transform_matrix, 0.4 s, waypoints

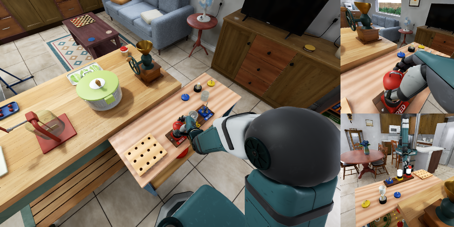R 246 471 137, -25 53 -81, 89 45 2, 51, tips 15 13 125, 24 79 126, 6 79 125. Base. Head 50 57. Camera -15 227 805, 35 42 -84, 77 -64 0
matrix: -0.376 0.891 -0.255 0.246 0.716 0.454 0.530 0.471 0.588 0.017 -0.809 0.137; gripper: 0.051; thumb: 0.015 0.013 0.125; index: 0.024 0.079 0.126; middle: 0.006 0.079 0.125
base: 0.000 0.000 0.000
head: 0.872 0.995

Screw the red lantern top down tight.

matrix: -0.721 0.672 -0.169 0.245 0.647 0.740 0.184 0.472 0.249 0.023 -0.968 0.137; gripper: 0.063; thumb: 0.015 0.008 0.125; index: 0.024 0.086 0.126; middle: 0.007 0.085 0.125
base: 0.000 0.000 -0.001
head: 0.863 0.994
